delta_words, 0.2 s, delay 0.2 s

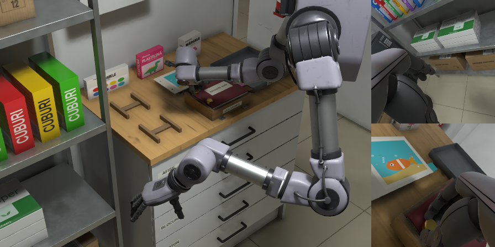R 35 1167 1808, 0 100 -1, 49 1 87, 15, tips 16 30 124, 22 59 125, 5 61 125, -11 40 62, -27 37 56. L -74 1060 1041, 0 100 0, 98 0 -19, 96, tips 15 12 123, 26 -105 124, 5 -106 125, -16 -106 122, -40 -102 103. Base. Camera 1239, 0 59 81, 100 0 0

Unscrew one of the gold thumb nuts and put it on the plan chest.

R down 1 near 3 ccw 52 close 14t500510497i499492498m500496498r500501496l500501497 L right 0 B500500500
